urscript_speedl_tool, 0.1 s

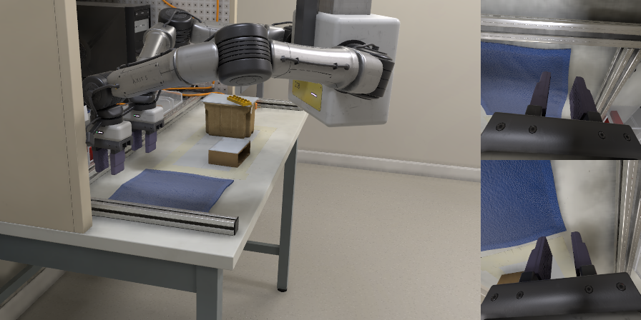R -238 443 1301, 0 100 0, -93 0 36, 30. L -280 426 1102, 1 100 0, -93 0 36, 30. Base. Camera 521, 1 34 94, 100 -3 0

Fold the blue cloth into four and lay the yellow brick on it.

speedl(in_tool([-0.001, 0.001, 0.079, 0.00, -0.01, -0.28]), a=5) # right
rq_move(173) # right
speedl(in_tool([0.001, 0.010, 0.124, -0.07, -0.01, -0.26]), a=5) # left
rq_move(173) # left
set_base([0.000, 0.000, 0.00])
